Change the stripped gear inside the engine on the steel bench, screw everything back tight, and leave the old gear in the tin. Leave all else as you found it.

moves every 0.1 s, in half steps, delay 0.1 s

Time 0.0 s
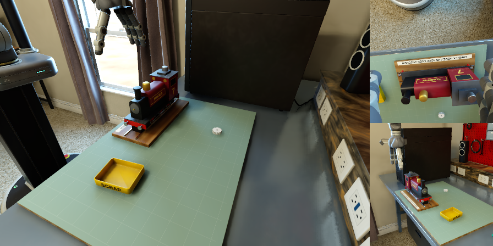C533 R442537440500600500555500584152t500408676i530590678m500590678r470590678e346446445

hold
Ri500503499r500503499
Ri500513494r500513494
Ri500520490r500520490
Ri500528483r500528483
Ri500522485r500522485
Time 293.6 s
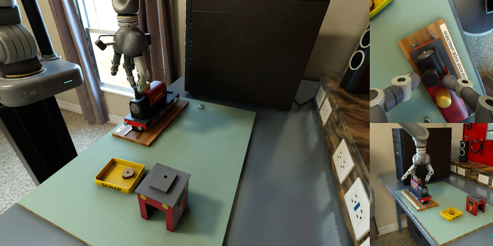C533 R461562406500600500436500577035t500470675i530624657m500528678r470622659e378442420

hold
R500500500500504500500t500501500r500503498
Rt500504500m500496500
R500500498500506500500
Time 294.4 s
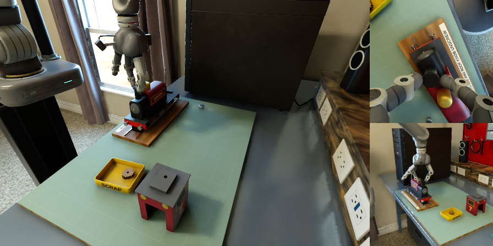C533 R461562406500600500449500586025t500474676i530624657m500523678r470625657e378442421

R500500500500586500500t500509497i500497502m500486495r500495504
R498502500500594500500t500518493i500494505m500474488r500493506
R500500500500596500500t500519493i500493506m500473488r500490508
R500500500500596500500t500520492i500492506m500473488r500493505
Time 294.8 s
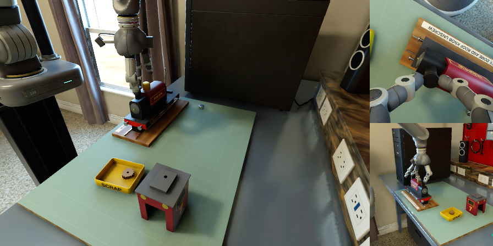C533 R461562406500600500517500599021t500476675i530620661m500520677r470615666e378442421

R500500500500596500500t500519493i500492506m500474489r500495503
R500500500500596500500t500518493i500492506r500498501
R500500500500596500500i500492505m500475490r500501499
R500500500500596500500t500517494i500492505
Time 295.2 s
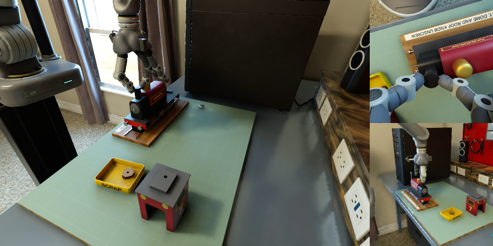C533 R461562406500600500573500568021t500476675i530612667m500520677r470604673e379442422

R500500500500596500500i500492505m500476490
R500500500500596500500t500516494i500492505r500505497
R500500500500596500500
R500500500500596500500
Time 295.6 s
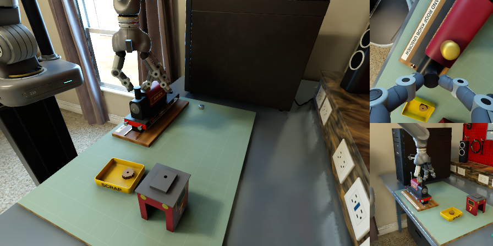C533 R461562406500600500600500491021t500476675i530601674m500521677r470606672e379442423

R500500500500596500500m500477491
R500500500500596498500
R498500500500596498500
R498500500500596500500
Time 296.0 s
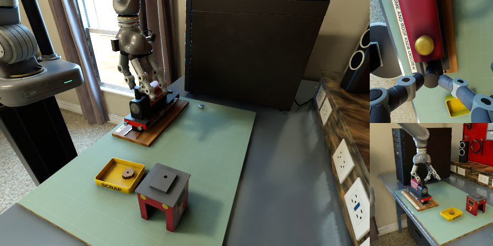C533 R461562406500600500573500432021t500477675i530599675m500521677r470608670e379442424

R500500500500596502500
R500500500500596500500t500515495m500478491
R498500500500596500500
R498500500500596500500
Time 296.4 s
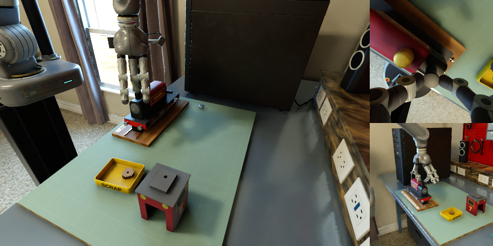C533 R461562406500600500508500400021t500477675i530599675m500521677r470608670e379442425

R500500500500596500500
R498500500500596500500t500514495m500479492
R498502500500596500500
R500502500500596500500m500480492e502500514
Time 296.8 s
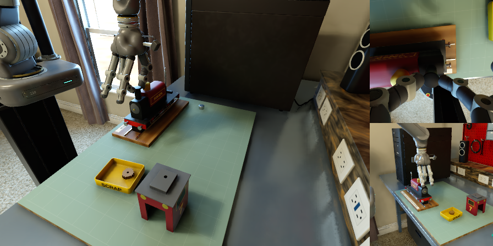C533 R461562406500600500438500422021t500477675i530599675m500521677r470608670e379442426

R498500500500596500500t500513495
R498500502500596500500
R500502500500596500500
R500500500500582500500
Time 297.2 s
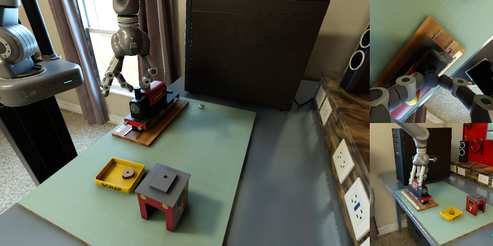C533 R461562406500600500401500485021t500476675i530599675m500521677r470608670e380442429

R498500500500546500500
hold
hold
Rm500482493
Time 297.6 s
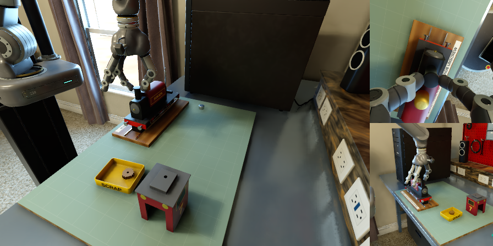C533 R461562406500600500401500514021t500476675i530599675m500521677r470608670e380442429

R500500500500492500500t500506498m500492497
R500500500500478500500t500499500m500501500
R498498500500460500500t500498500m500502500
R500498500500436500500t500497500m500503500
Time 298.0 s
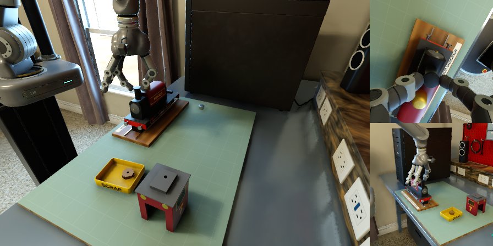C533 R461562406500600500400500502024t500475676i530599675m500522677r470608670e380442429

R500496500500414500500t500496500m500503500
R500496500500404500500m500503500
R500494500500404500500i500508495m500503500r500505496
R500494500500404500500i500514491r500511492
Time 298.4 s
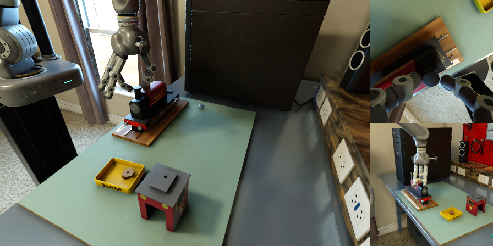C533 R461562406500600500420500441031t500471676i530599675m500525677r470608670e379442428

R500496500500404500500t500499500i500519487m500502501
R500500498500406500500i500515489r500508494
R500500500500406500500t500499500i500512491r500505496
R500500502500404500500i500507494r500505496
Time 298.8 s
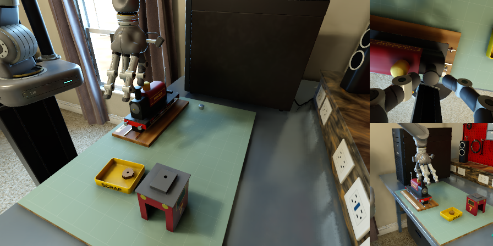C533 R461561406500600500481500402034t500470676i530618662m500528678r470617664e379441427

R500500500500404500500i500504496r500505496
R500500500500404500500i500501499r500505496
R500500500500404500500r500505496
R500500498500406500500i500503497
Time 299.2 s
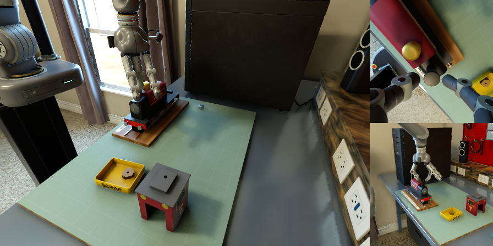C533 R461561406500600500553500415035t500470676i530620661m500528678r470622660e378441425

R500500500500404500500i500504496
R500500500500404500500i500504496r500502498
R500500500500406502500
R500500500500406502500
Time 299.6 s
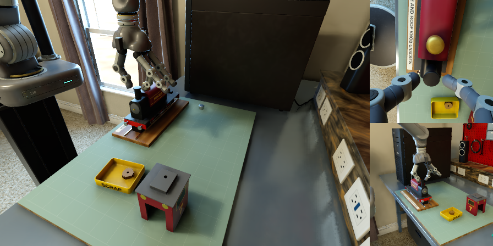C533 R461561406500600500596500473035t500470676i530621661m500528678r470623659e378441424

R500500500500404500500
R500500500500404500500
R498500500500404500500
R500500500500404500500
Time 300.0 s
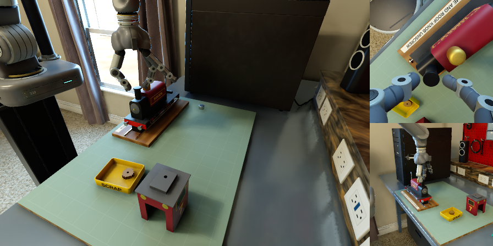C533 R461561406500600500589500546035t500470676i530621660m500528678r470623659e378441423

R500500500500406500500
R500500500500404500500
R500500500500404502500
R500500500500406502500
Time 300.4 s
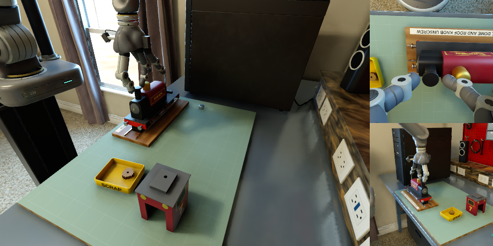C533 R461561406500600500534500594035t500470676i530621660m500528678r470623659e378441422

R500502500500404500500
R498504498500404500500
R498504498500404500500
R500504500500404500500
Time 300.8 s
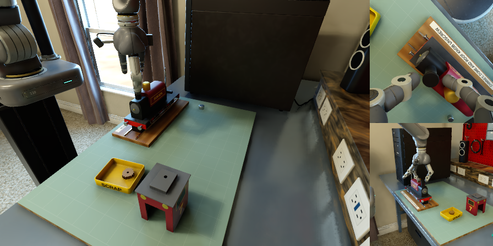C533 R461562406500600500462500592035t500470676i530621660m500528678r470623659e378442421

R500504500500414500500
R500502500500450500500
hold
hold
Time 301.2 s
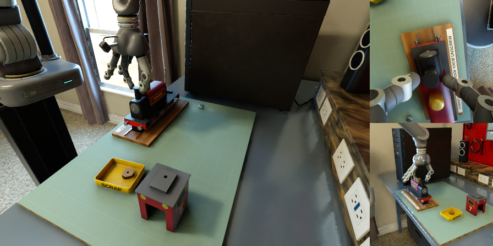C533 R461562406500600500422500562035t500470676i530621660m500528678r470623659e378442420

Rt500501500i500504497m500499500r500502498
R500500500500502500500t500505500m500494500
R500500500500504500500
R500500500500506500500t500505500m500494500
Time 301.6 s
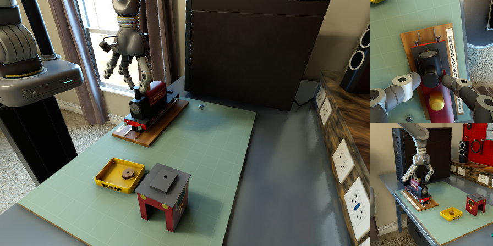C533 R461562406500600500422500563030t500472676i530624658m500525678r470622659e378442420

R500500500500508500500t500501500m500498500
R500500500500518500500t500506498i500498502m500490496r500501499
R500500500500534500500t500513496i500493506m500480492r500498502
R500500500500562500500t500517493m500474488r500494505
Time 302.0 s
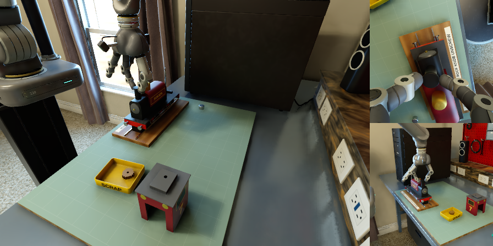C533 R461562406500600500430500572023t500475676i530624658m500521678r470621660e378442420

R500500500500584500500t500516494i500493506m500476490r500492506
R500500500500592500500t500516494i500492506m500476490r500491507
R500498500500594500500i500492506r500493505
R500498500500594500500i500492506r500493505
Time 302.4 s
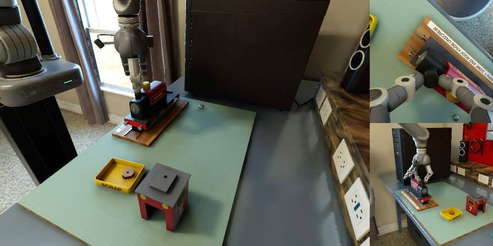C533 R461563406500600500487500599021t500476675i530614666m500520677r470613667e378442421

R500500500500594500500i500492505r500496502
R500500500500596500500i500495503r500497502
R500498500500596500500e500500514
R500498500500598500500t500515495i500496502m500477491r500496502
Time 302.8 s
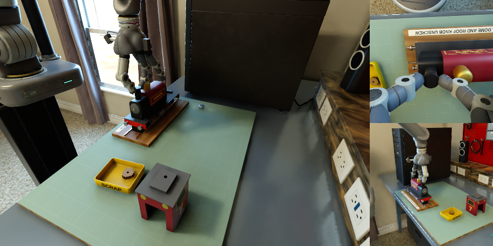C533 R461563406500600500557500582021t500476675i530606671m500520677r470607670e379442422

R500500500500598500500i500495502r500497501
R498500500500598500500i500495503r500498501
R498500500500598500500i500495502r500496502
R500500500500598500500t500514495i500495502m500478491r500494503
